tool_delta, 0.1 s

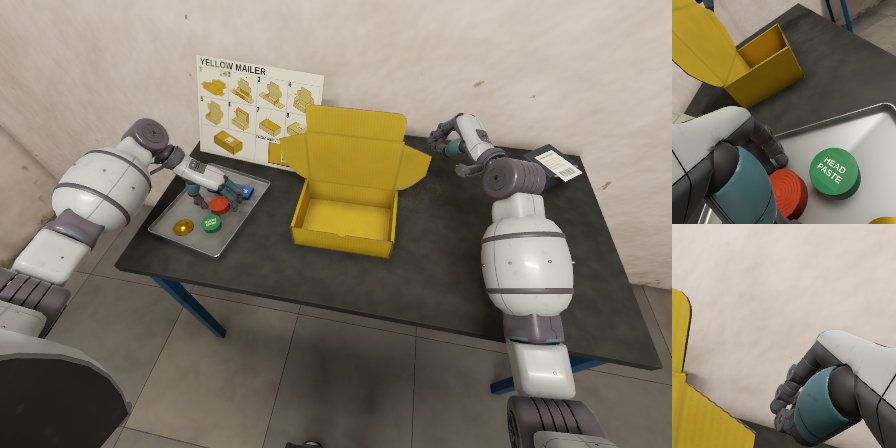R 261 531 641, -40 72 56, 16 -55 82, 0, tips 19 52 152, 31 65 155, 5 65 155. L -350 713 582, 1 100 0, -100 1 1, 70, tips 21 -12 153, 30 -102 155, 6 -103 154. Base. Head 11 54. Camera 1518, 0 81 58, 100 0 0

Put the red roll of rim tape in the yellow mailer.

R500500500500500500501t501501499i500499500m500499500 L500500499500500500492t500496500i500505500m500505500 B500500500
